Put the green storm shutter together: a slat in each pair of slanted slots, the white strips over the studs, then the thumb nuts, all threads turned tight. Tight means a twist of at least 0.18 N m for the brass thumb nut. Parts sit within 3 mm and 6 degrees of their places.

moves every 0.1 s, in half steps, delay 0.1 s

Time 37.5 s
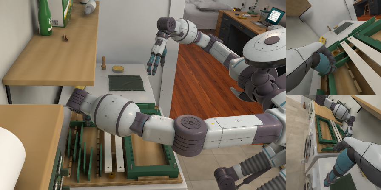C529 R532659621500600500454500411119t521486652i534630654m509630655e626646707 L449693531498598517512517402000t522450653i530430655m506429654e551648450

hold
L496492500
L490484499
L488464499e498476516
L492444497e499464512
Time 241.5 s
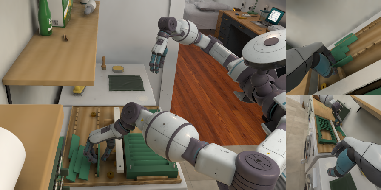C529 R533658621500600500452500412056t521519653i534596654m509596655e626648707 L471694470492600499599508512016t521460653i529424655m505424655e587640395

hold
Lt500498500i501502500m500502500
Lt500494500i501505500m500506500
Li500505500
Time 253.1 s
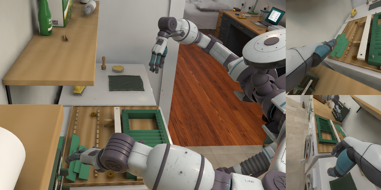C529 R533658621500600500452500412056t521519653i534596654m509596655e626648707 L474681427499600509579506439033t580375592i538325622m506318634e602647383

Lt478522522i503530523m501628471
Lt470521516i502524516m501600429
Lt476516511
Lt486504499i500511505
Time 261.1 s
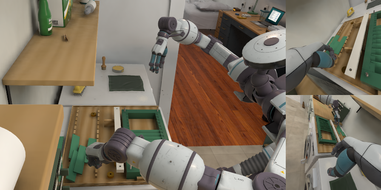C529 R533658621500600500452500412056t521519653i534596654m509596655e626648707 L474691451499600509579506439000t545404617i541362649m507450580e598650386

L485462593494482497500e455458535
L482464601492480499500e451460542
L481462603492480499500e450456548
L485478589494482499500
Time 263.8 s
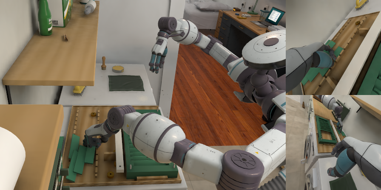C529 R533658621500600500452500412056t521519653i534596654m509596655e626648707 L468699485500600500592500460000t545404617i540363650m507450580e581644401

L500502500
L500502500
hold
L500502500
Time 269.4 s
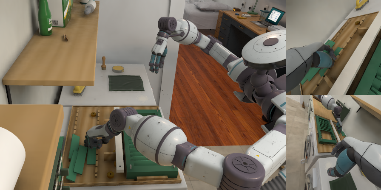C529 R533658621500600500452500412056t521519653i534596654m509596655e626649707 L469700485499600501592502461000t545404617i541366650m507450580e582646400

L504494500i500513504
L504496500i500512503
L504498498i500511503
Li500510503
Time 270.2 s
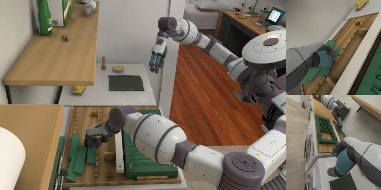C529 R533658621500600500452500412056t521519653i534596654m509596655e626648707 L469698485499600501592501460000t545404617i541367651m507450580e581646400

Li499507502
L504500498i500506502
L504496498i500505501
L506494499i500504501
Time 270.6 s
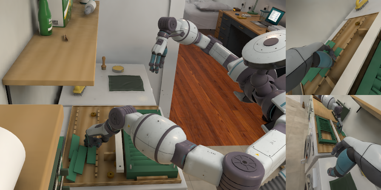C529 R533658621500600500452500412056t521519653i534596654m509596655e626648707 L469699485499600501592501460000t545404617i540367651m507450580e581646400

L506492501
L506490501i500504501
L506490501i501504501
L508490501i501503501
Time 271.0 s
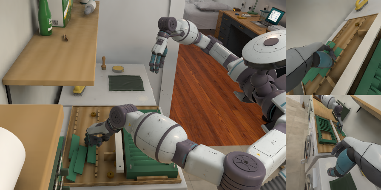C529 R533658621500600500452500412056t521519653i534596654m509596655e626648707 L470697485499600500592501460000t545404617i540366650m507450580e582645400

L510490501
L510490501
L510490501i501503501
L510492501i501502501
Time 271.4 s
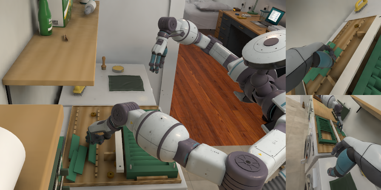C529 R533658621500600500452500412056t521519653i534596654m509596655e626648707 L471694485499600501592501460000t545404617i540366650m507450580e582644399

L510492501
hold
L504498500i501501501
hold
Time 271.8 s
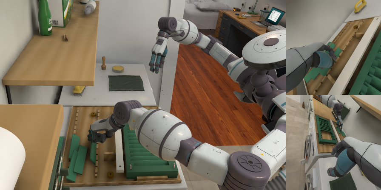C529 R533658621500600500452500412056t521519653i534596654m509596655e626648707 L473692485499600501592501460000t545404617i540366650m507450580e583643398

hold
Li501500500
L500500502i500500499
L504498502i500499499
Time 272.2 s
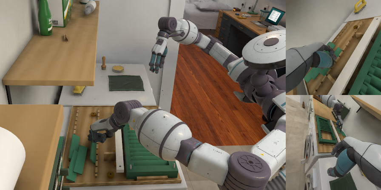C529 R533658621500600500452500412056t521519653i534596654m509596655e626648707 L473692485499600501592501460000t545404617i541365651m507450580e583643398

L508496501
L510494501
L508496501
L506498501
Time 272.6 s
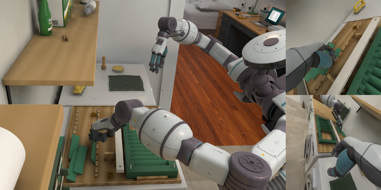C529 R533658621500600500452500412056t521519653i534596654m509596655e626648707 L475692486500600500591501460000t545404617i540364650m507450580e584643398

L506500501
L506500501
L506500499
hold
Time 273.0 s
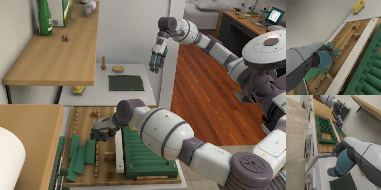C529 R533658621500600500452500412056t521519653i534596654m509596655e626648707 L476691486500600500591500460000t545404617i540364650m507450580e584643397

hold
hold
L494492499
L492484499e495486505
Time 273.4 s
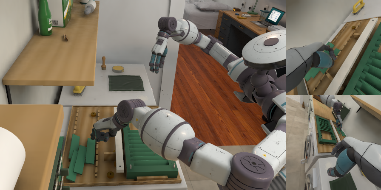C529 R533658621500600500452500412056t521519653i534596654m509596655e626648707 L476691486500600500591500460000t545404617i540364650m507450580e585643397

L494472499
L498466500
L500462500
L500468500
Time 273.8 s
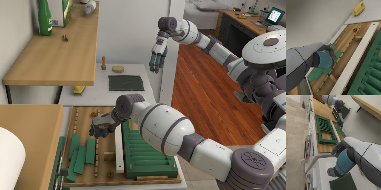C529 R533658621500600500452500412056t521519653i534596654m509596655e626649707 L475685485500600500591500460000t545404617i540364650m507450580e584640397

L500482502
hold
L498500500
hold
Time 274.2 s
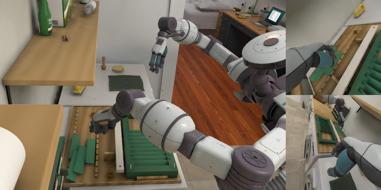C529 R533658621500600500452500412056t521519653i534596654m509596655e626649707 L475682486500600500591500460000t545404617i540364650m507450580e584639398

hold
hold
L492514499
L482530498498500500500
L476538497e486506512
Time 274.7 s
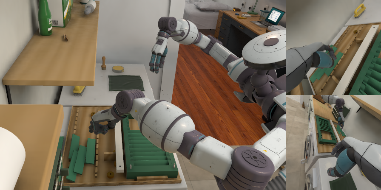C529 R533658621500600500452500412056t521519653i534596654m509596655e626649707 L474682485500600500591501460000t545404617i540364650m507450580e584639398

L476536499
L478530497500500500500
L484530498
L490518499
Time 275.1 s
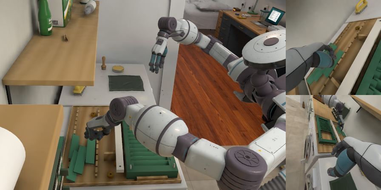C529 R533658621500600500452500412056t521519653i534596654m509596655e626648707 L469690485500600499591499459000t545404617i540364650m507450580e581642401

hold
L500498500
hold
hold
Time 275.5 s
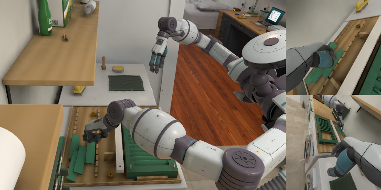C529 R533658621500600500452500412056t521519653i534596654m509596655e626648707 L468692485500600500591499459000t545404617i540364650m507450580e580643401

hold
L500514498500498500500
L500526498
L500530498
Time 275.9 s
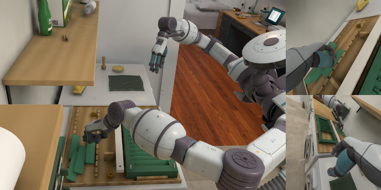C529 R533658621500600500452500412056t521519653i534596654m509596655e626648707 L468694485500600499592500460000t545404617i540364650m507450580e580643401

L500524498
hold
L500504500
hold
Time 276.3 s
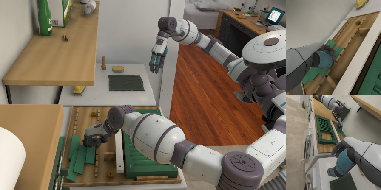C529 R533658621500600500452500412056t521519653i534596654m509596655e626648707 L468698484500600500592500460000t545404617i540364650m507450580e581646401

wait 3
L500502500
hold
hold
L500502500
hold
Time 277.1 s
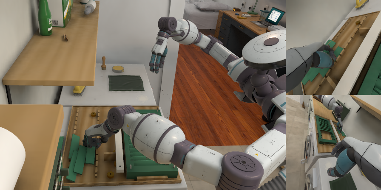C529 R533658621500600500452500412056t521519653i534596654m509596655e626648707 L468699484500600500592500460000t545404617i540364650m507450580e580646401

hold
L500502500
hold
hold
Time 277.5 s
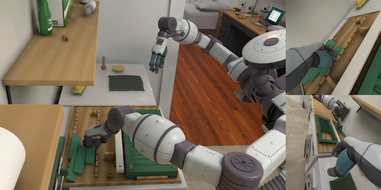C529 R533658621500600500452500412056t521519653i534596654m509596655e626648707 L468699484500600499592500460000t545404617i540364650m507450580e580646401

hold
L504500500
L508498501
L510498501
L510498501
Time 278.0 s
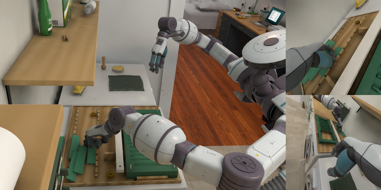C529 R533658621500600500452500412056t521519653i534596654m509596655e626648707 L469699484500600499592500460000t545404617i540364649m507450580e581646400

L508500501i500501500
L496500500i500502501
hold
Li500503501
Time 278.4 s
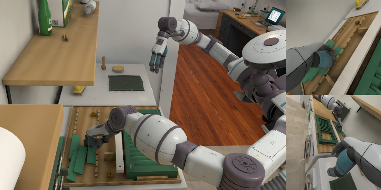C529 R533658621500600500452500412056t521519653i534596654m509596655e626648707 L469699484500600500592500461000t545404617i540363649m507450580e581646400

hold
hold
hold
L502502500
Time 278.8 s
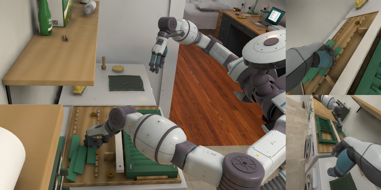C529 R533658621500600500452500412056t521519653i534596654m509596655e626648707 L469699484500600500592500460000t545404617i540364649m507450580e581646400

L502508500
L504512500i501501501
L504514500
L504512500
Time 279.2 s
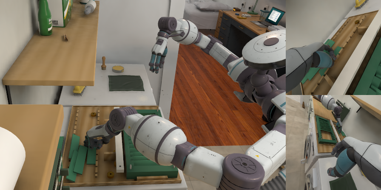C529 R533658621500600500452500412056t521519653i534596654m509596655e626648707 L470700484500600500592500461000t545404617i540363649m507450580e581647400

L502516500i501503501
L502518500
L502518500i501504502
L502520500i501505502
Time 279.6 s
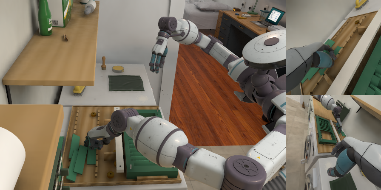C529 R534658621500600500452500412056t521519653i534596654m509596655e626648707 L470701484498600501592502461000t545404617i540361649m507450580e582648399

L502522500i501506502
L502522500i501505502
L502522500i501507503
L502524502i501508503
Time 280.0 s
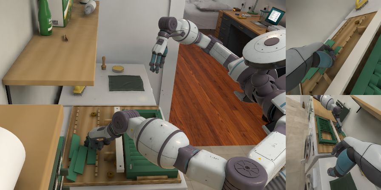C529 R534658621500600500452500412056t521519653i534596654m509596655e626648707 L470701485497600502592503461000t545404617i540360648m507450580e583649398

Li501509503
L500524500
L500524500i501511504
Li500511504
